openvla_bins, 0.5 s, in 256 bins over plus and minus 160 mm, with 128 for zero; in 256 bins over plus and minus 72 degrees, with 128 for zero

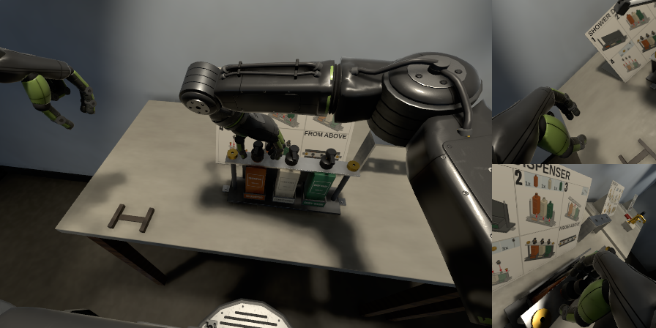R 27 -32 529, 0 64 77, 95 -23 19, 50, tips 15 14 124, 21 79 126, 4 80 125, -13 79 122, -28 81 109. L -329 -96 418, 0 64 77, -29 74 -61, 33, tips 15 -23 125, 23 -71 125, 7 -71 125, -10 -40 66, -21 -39 59. Base. Head 7 50. Camera 569, 0 -64 -77

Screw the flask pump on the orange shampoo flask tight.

128 116 114 128 128 128 133 128 128 128 128 128 128 127 127 128 128 128 128 128 128 128 128 128 128 128 128 128 87 128 128 128 128 128 128 128 128 128 128 128 128 128 128 128 128 128 128 128 128
